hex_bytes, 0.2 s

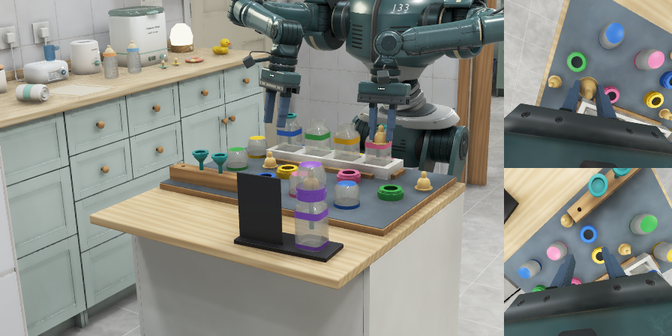R 37 427 1753, -17 98 -10, -48 1 88, 50. L 278 449 1659, -9 98 -17, -90 -1 45, 28. Base. Camera 1401, -1 30 95, 100 4 0

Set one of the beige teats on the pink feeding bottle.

A078C28CE7D67D88D88B762E8B56CA7DC7F78ABC6F800800800
